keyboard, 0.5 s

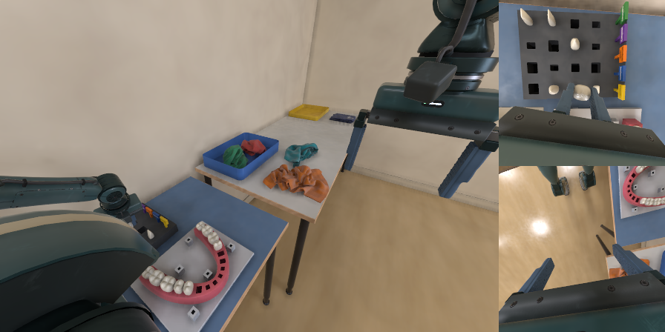R 219 153 230, 0 100 0, -82 0 58, 110. L -415 492 423, -24 94 23, 71 1 71, 29. Base. Camera 646, 0 52 85, 100 0 0

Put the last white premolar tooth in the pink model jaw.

L> d119 s12 e8 x4
